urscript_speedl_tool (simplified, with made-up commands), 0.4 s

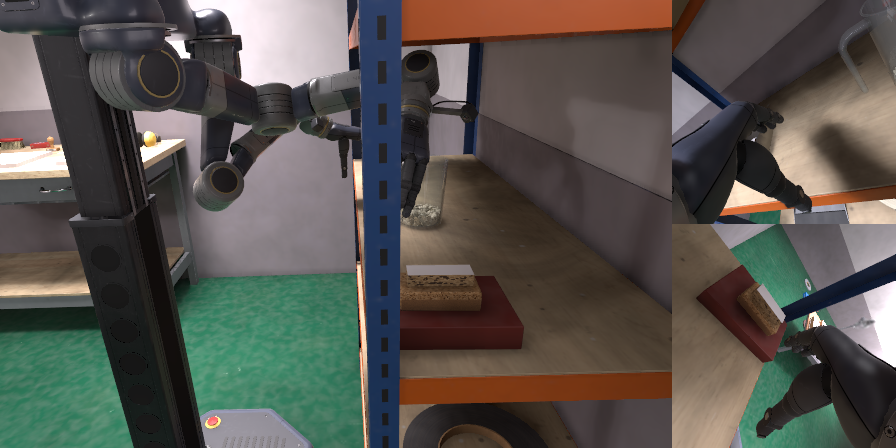R 97 240 718, -32 95 -5, -2 -6 -100, 96, tips 15 -12 123, 21 106 124, 4 106 126, -13 107 122, -28 104 102. L 61 287 1176, 33 94 8, -91 34 -22, 96, tips 15 12 123, 21 -106 124, 4 -106 125, -13 -107 122, -28 -104 102. Camera 376, -2 36 93, 100 5 0

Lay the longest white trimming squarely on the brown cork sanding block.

halt
